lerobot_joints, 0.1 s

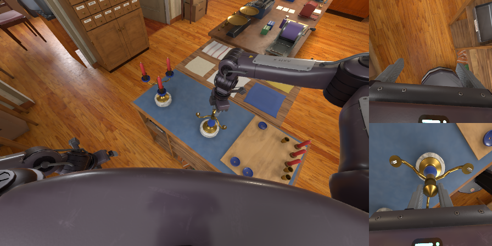R joints 91 26 -109 84 -71 3 44, 516 -124 970, -1 0 -100, -97 -25 1, 29. L joints 49 108 -105 137 -25 -40 -48, 233 393 922, 25 18 -95, 57 -82 -1, 110. Torso joints 847. Base. Camera 120 6 1540, 48 4 -88, 8 -100 0
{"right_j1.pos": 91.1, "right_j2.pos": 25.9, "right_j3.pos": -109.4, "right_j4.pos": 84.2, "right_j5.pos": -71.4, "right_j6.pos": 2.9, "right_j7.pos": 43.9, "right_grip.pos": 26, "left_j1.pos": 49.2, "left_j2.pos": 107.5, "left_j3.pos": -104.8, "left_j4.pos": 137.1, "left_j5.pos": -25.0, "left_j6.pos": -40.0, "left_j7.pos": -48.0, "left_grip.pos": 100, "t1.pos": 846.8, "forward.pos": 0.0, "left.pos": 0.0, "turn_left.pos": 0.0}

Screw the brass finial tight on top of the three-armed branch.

{"right_j1.pos": 90.7, "right_j2.pos": 25.7, "right_j3.pos": -108.9, "right_j4.pos": 83.7, "right_j5.pos": -71.7, "right_j6.pos": 2.8, "right_j7.pos": 70.7, "right_grip.pos": 17, "left_j1.pos": 49.3, "left_j2.pos": 107.6, "left_j3.pos": -104.7, "left_j4.pos": 137.1, "left_j5.pos": -25.2, "left_j6.pos": -39.9, "left_j7.pos": -47.9, "left_grip.pos": 100, "t1.pos": 846.6, "forward.pos": 0.0, "left.pos": 0.0, "turn_left.pos": 0.0}
